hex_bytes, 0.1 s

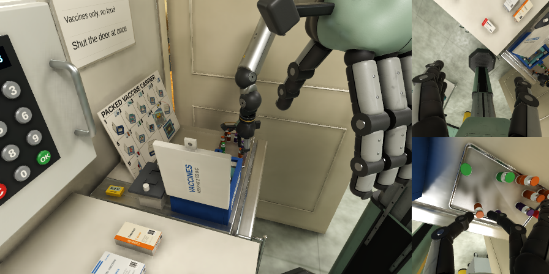R 151 608 806, -3 99 14, -19 -14 97, 24, tips 0 -21 145, 23 102 129, 0 20 146, -23 102 129. L 127 139 219, 0 100 0, -31 0 95, 126, tips 0 76 145, 23 -74 147, 0 -74 147, -23 -74 147. Base. Camera 665, 0 57 82, 100 -1 0

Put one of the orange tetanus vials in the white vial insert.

8027FE805800800800E15800800800800800800800800800800800800800800800800800800000800800800800800800800800800800800800800800800
